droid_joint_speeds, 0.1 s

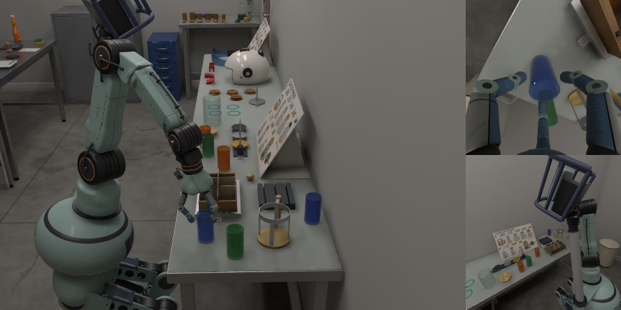R joints 44 -4 122 18 44 -62, 303 -248 91, 17 -7 -98, 98 14 16, 63, tips 0 -39 146, 34 20 147, -34 19 147. Torso joints 88. Base. Camera 291 -1430 878, 8 89 -45, 100 -9 -1

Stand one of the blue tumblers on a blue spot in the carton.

[0.00, 0.00, 0.00, 0.00, 0.00, 0.00, 0.56, 0.000, 0.000, 0.000, 0.000, 0.000, 0.000, 0.000, 0.000, 0.000, 0.000, 0.000, 0.000, 0.00]
